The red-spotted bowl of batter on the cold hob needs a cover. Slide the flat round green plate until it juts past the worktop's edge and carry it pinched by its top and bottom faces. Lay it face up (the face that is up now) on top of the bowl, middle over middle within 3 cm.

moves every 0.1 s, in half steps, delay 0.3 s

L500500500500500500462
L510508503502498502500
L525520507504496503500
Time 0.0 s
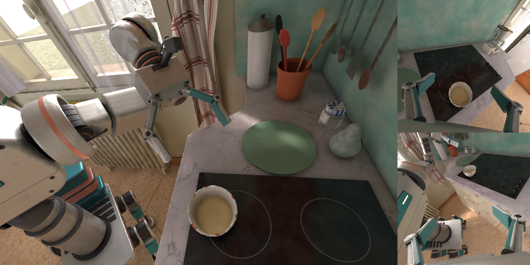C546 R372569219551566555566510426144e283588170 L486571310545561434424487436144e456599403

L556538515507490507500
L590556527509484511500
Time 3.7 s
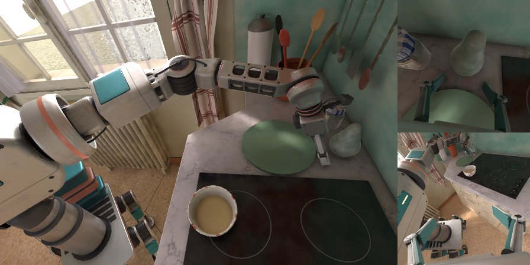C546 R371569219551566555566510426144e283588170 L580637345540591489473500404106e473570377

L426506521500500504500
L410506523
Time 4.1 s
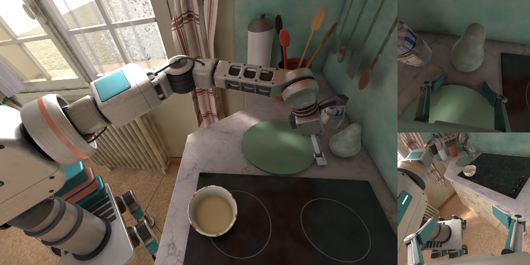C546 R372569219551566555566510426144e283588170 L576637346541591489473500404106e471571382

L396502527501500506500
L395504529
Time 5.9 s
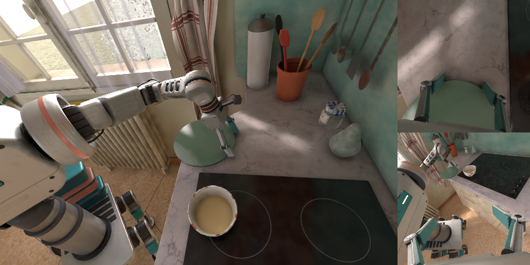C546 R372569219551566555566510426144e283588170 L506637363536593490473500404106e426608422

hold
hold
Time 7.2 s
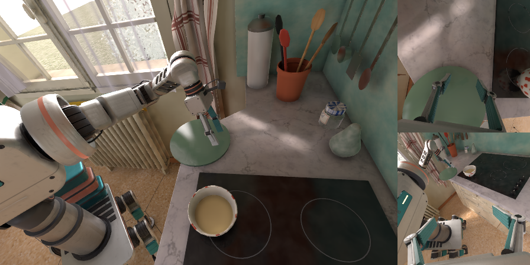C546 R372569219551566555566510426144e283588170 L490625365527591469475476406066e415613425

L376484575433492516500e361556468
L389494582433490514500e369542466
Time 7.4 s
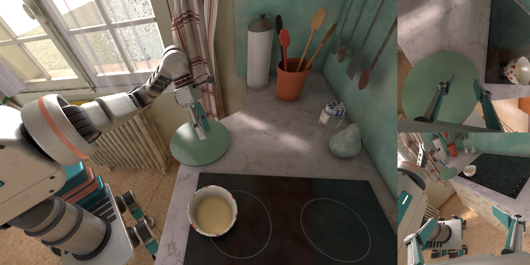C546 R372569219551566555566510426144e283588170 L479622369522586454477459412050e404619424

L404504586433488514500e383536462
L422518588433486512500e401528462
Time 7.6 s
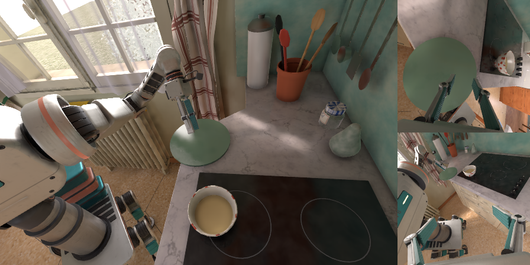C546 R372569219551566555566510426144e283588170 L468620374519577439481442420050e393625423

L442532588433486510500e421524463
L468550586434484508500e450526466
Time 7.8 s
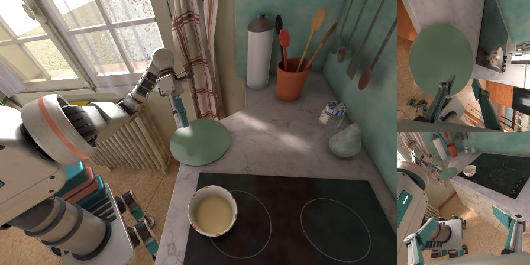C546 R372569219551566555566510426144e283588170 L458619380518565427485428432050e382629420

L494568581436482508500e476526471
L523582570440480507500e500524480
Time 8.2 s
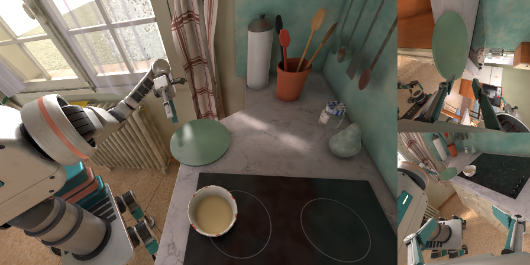C546 R371569219551566555566510426144e283588170 L448623394522535409494407463050e367634413

L539558523474488503500
L526534511488494501500
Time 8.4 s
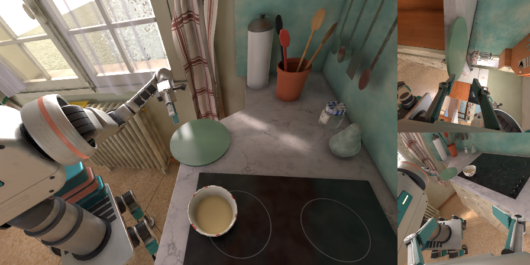C546 R372569219551566555566510426144e283588170 L448629401527518405497402480050e367636411

hold
hold
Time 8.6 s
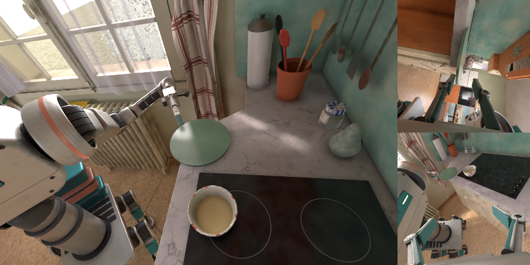C546 R372569219551566555566510426144e283588170 L452636405531505405499400494050e369638410

hold
hold
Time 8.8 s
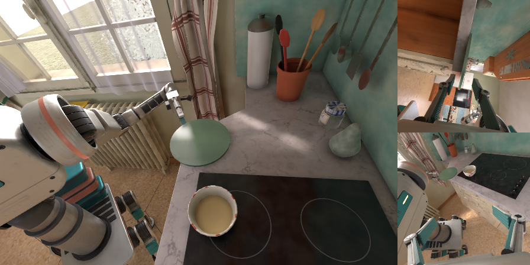C546 R372569219551566555566510426144e283588170 L455639406533500406500400500050e371639410

hold
L505500487
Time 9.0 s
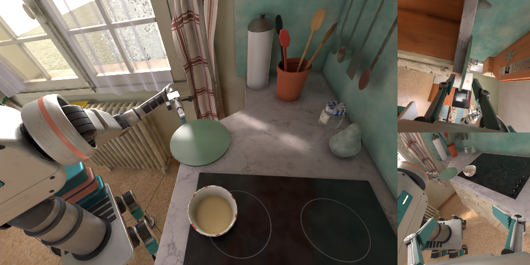C546 R372569219551566555566510426144e283588170 L455640406534500406500400500050e372639410

L509500475
L515500458
L518500447
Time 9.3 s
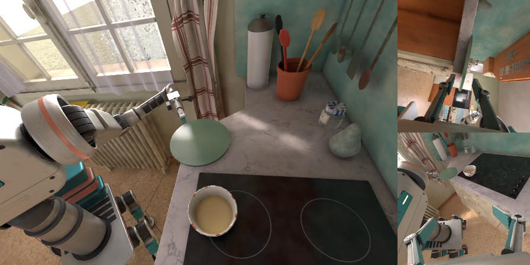C546 R372569219551566555566510426144e283588170 L455640406534500406500400500050e372639410

L519500443
L520500445498500500460e511540456
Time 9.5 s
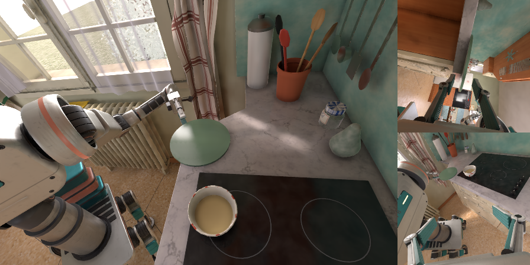C546 R372569219551566555566510426144e283588170 L456640405534500406500400500050e372641409

L515500456498500500460
L512500468498500500460
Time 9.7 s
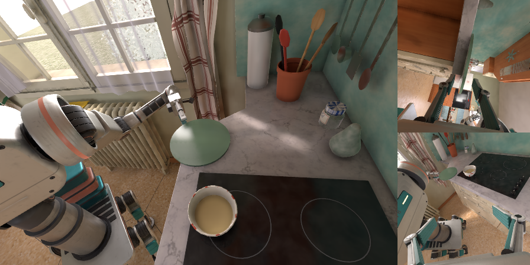C546 R372569219551566555566510426144e283588170 L457640401534501406500400499050e372643406

L506500483500500500463
hold
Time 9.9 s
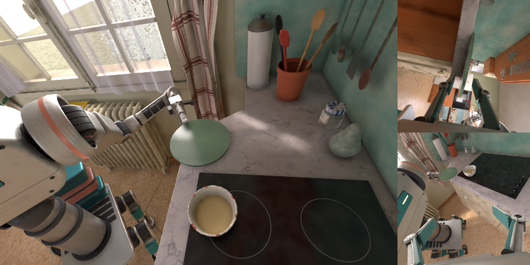C546 R372569219551566555566510426144e283588170 L459640396534501406500400499050e373646403

hold
hold
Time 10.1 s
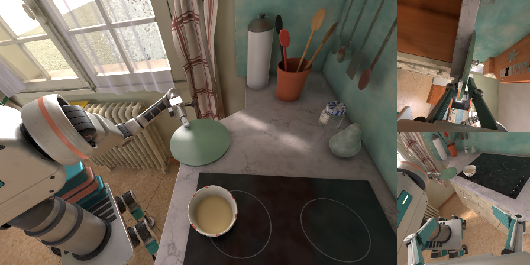C546 R372569219551566555566510426144e283588170 L460640393534500406500400500011e374649400

hold
hold
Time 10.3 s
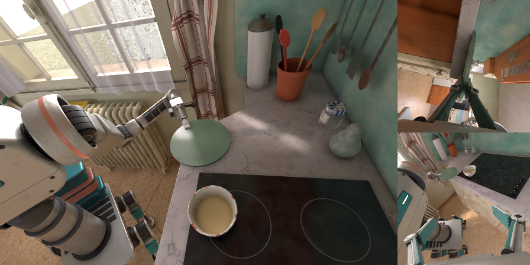C546 R372569219551566555566510426144e283588170 L460640392534500406500400500007e374649400

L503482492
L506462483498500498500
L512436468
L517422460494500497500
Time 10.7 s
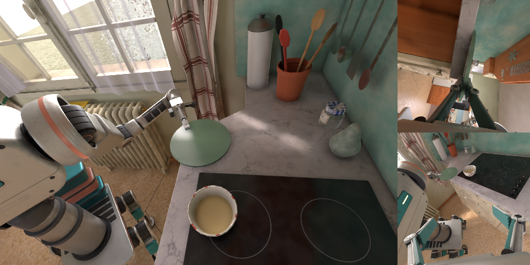C546 R372569219551566555566510426144e283588170 L460640392534500406500400500007e374649400

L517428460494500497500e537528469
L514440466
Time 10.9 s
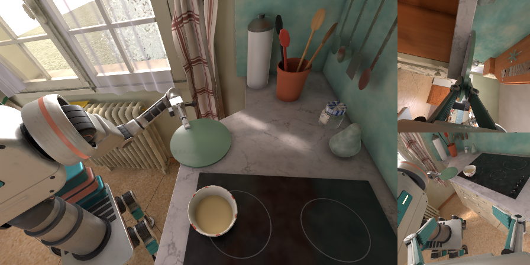C546 R372569219551566555566510426144e283588170 L461637391534501406501400499009e374649399

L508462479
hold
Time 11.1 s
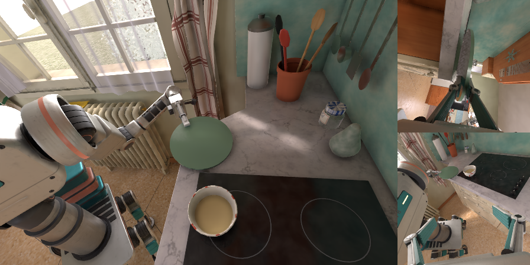C546 R372569219551566555566510426144e283588170 L462631387534499406500400501013e376651398

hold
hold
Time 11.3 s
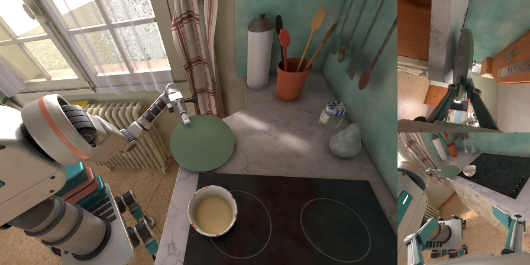C546 R372569219551566555566510426144e283588170 L464626385534499406500400501017e379653396

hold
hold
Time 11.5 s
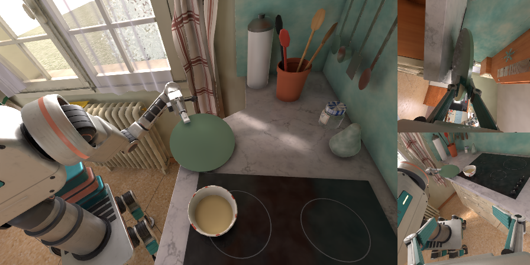C546 R372569219551566555566510426144e283588170 L464625385534499406500400501018e380654395

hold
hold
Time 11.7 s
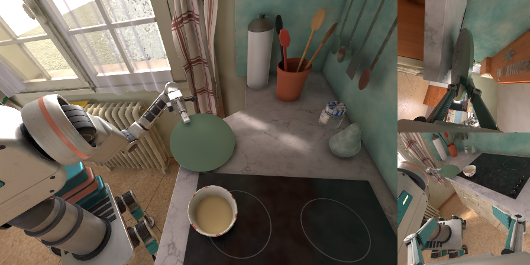C546 R372569219551566555566510426144e283588170 L464625384534499406499400501018e380654395

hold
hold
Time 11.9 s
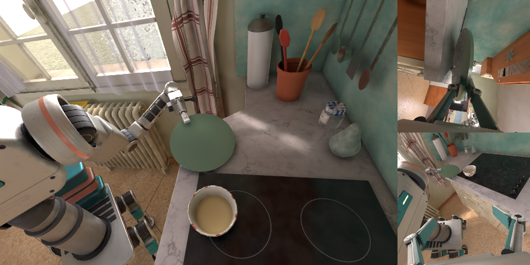C546 R372569219551566555566510426144e283588170 L464625385534500406500400500017e380653395

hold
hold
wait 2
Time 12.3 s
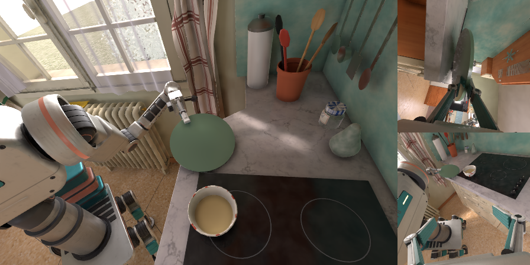C546 R372569219551566555566510426144e283588170 L464625385535500406500400500016e380653395

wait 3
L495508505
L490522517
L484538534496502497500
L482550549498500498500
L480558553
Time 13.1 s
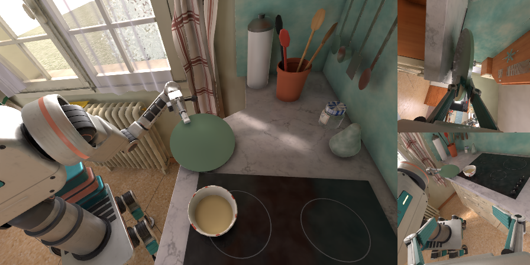C546 R372569219551566555566510426144e283588170 L464625385534500406500400500016e380653395

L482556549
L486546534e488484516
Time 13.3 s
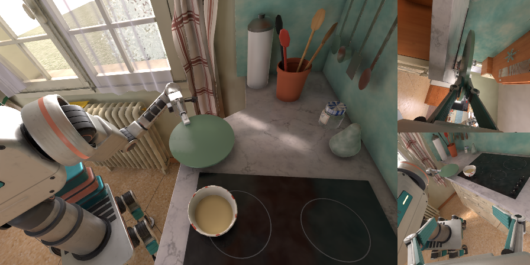C546 R372569219551566555566510426144e283588170 L463628386534500406500400500008e378652397

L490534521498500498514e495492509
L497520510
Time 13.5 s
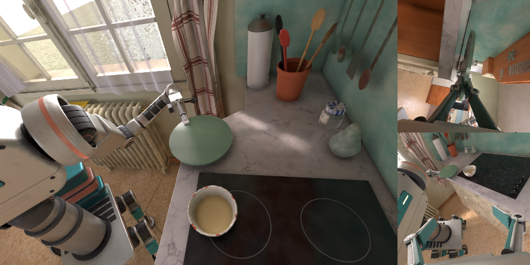C546 R372569219551566555566510426144e283588170 L461633391534501406501400499007e375649400

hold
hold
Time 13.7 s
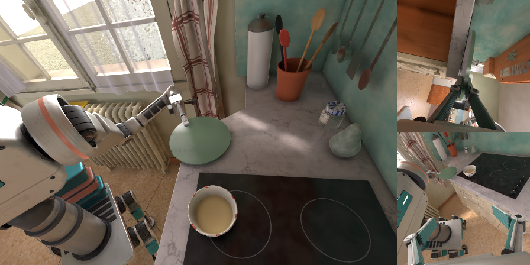C546 R372569219551566555566510426144e283588170 L460638394534501406501400499007e374647402

L500502500
hold
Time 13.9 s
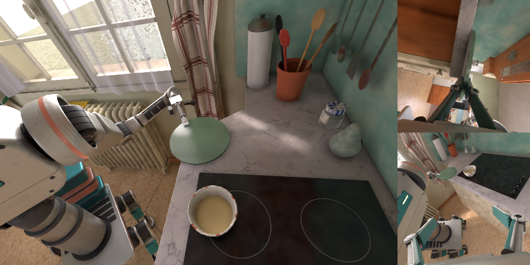C546 R372569219551566555566510426144e283588170 L459640396534500406500400500008e374647402

L502500496
L508500479
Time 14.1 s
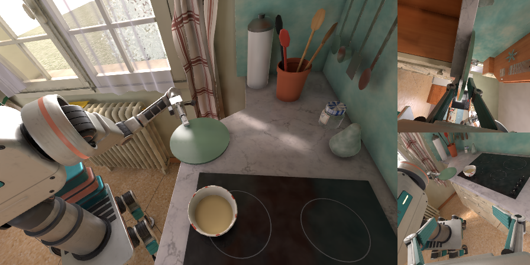C546 R372569219551566555566510426144e283588170 L459640396534500406500400500022e374647403

L512500464
L512500464
hold
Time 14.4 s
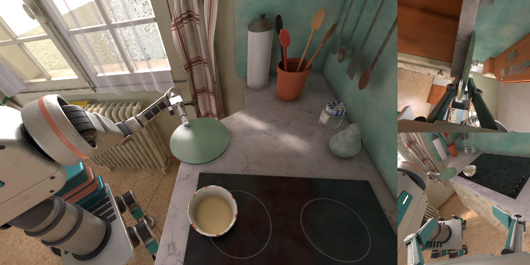C546 R372569219551566555566510426144e283588170 L459640396534500406500400500022e374647402

hold
L500500500500500500478
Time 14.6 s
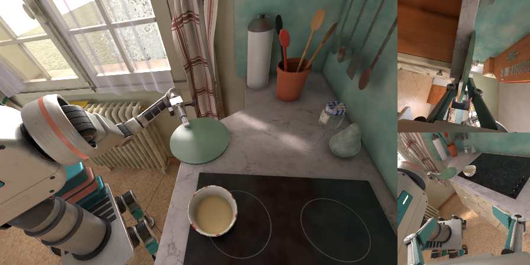C546 R372569219551566555566510426144e283588170 L460640393534500406500400500022e374648401

L500500500
hold
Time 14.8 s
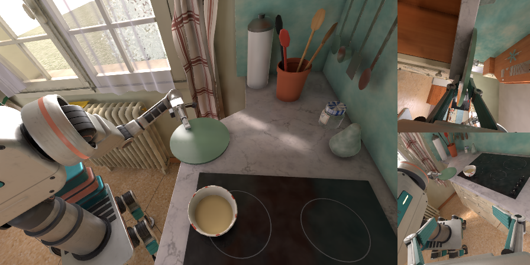C546 R372569219551566555566510426144e283588170 L461640391534500406500400500022e374650399

hold
hold
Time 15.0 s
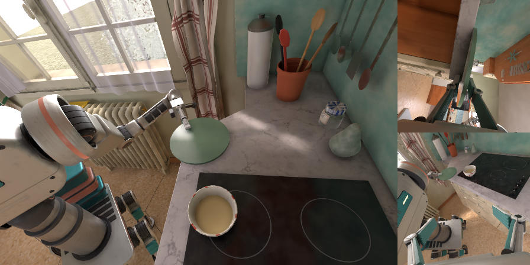C546 R372569219551566555566510426144e283588170 L461640391534500406500400500020e374650399

hold
L503482494
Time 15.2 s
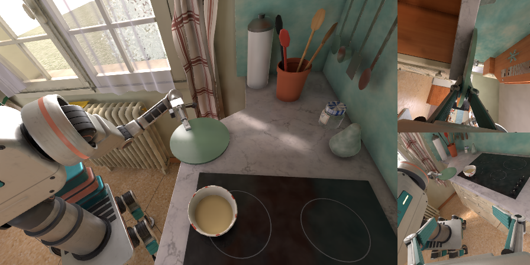C546 R372569219551566555566510426144e283588170 L461640391534500406500400500007e374650399

L506462485
L513436470498500498500e525520477
L517422460496500497500
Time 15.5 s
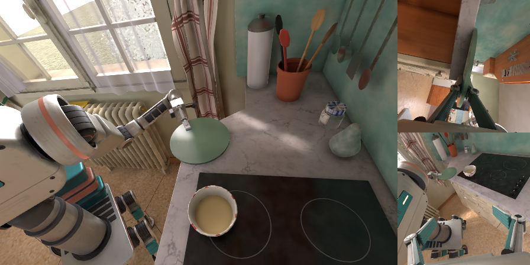C546 R372569219551566555566510426144e283588170 L461640391534500406500400500007e374650399

L517422458
L514438466491502495500
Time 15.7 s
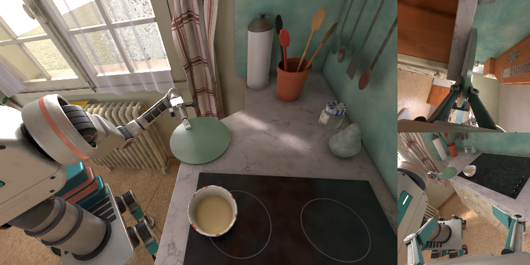C546 R372569219551566555566510426144e283588170 L462638389534501406501400499007e374650399

L506460479
hold
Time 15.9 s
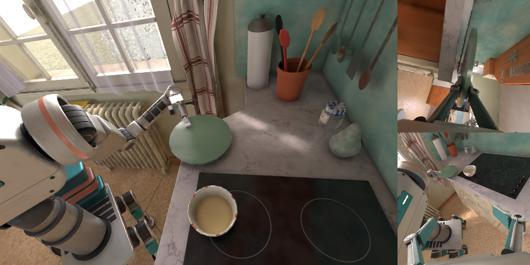C546 R372569219551566555566510426144e283588170 L463631386534502406501400499007e377652397

L500492498496500497500
hold
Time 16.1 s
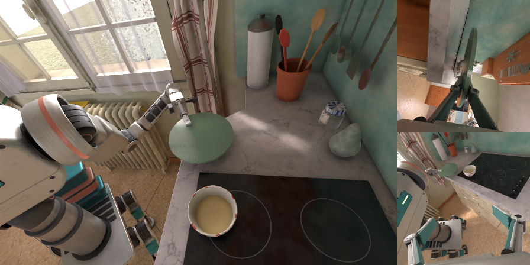C546 R372569219551566555566510426144e283588170 L465626383534500406501400500007e380653395

hold
L503482490496500497500
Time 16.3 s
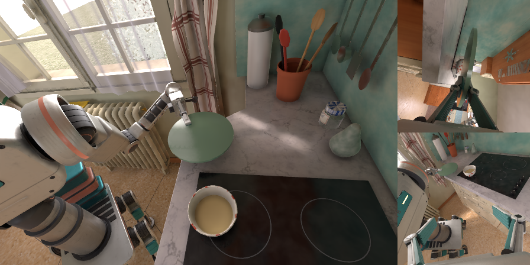C546 R372569219551566555566510426144e283588170 L465625383534499406500400501007e381654395

L505464475
L509438444493502495500e542524465
L514424416493506495500e559530453
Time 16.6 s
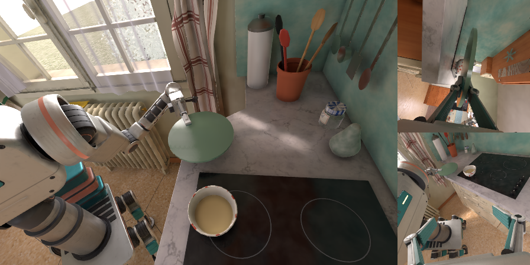C546 R372569219551566555566510426144e283588170 L465625383534499406500400501007e381654395

L519424391493510495500e571534441
L521434375496512497500e575532437
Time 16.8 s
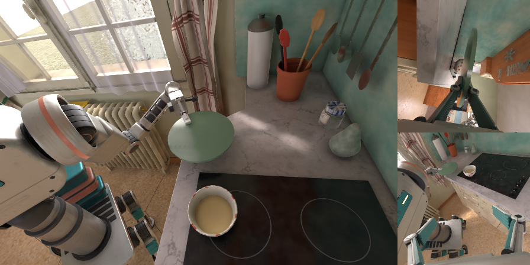C546 R372569219551566555566510426144e283588170 L465622381534499406500400501007e382654394

L522450366496512497500e572530429
L523462360496514497500e566528426
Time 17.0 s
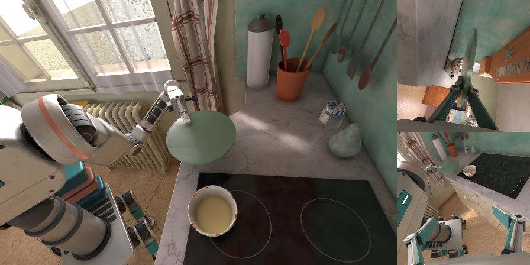C546 R372569219551566555566510426144e283588170 L467616374533498405499400502007e385657391

L525474356496514497500e559526422
L525486356496514498500e551522421
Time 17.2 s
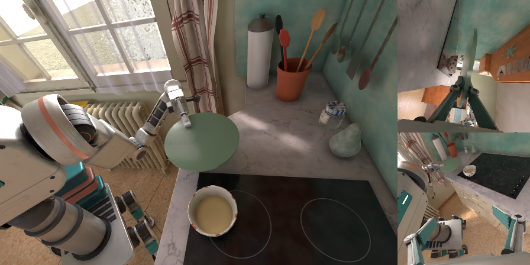C546 R372569219551566555566510426144e283588170 L469611363529498404499400502007e391659386

L523500354496514498500e539520421
L521514356496516498500e527518420
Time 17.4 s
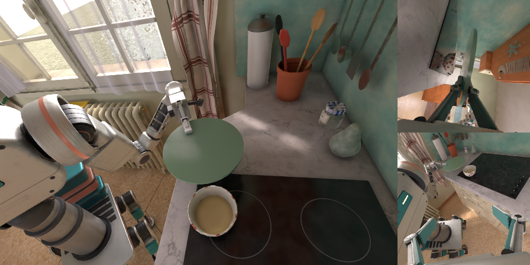C546 R372569219551566555566510426144e283588170 L471608352526498403499400502007e397661381

L518534363496516497500e507518425
L515552377496514497500e492516432
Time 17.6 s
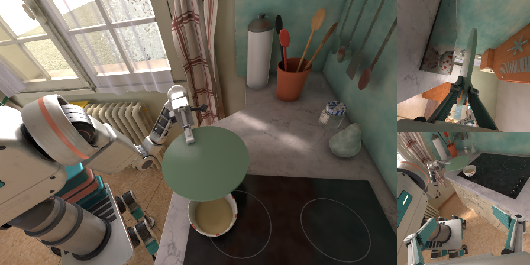C546 R372569219551566555566510426144e283588170 L473607340522498402499400502007e401663375

L510564412496510498500e474514453
L502564449e464510472
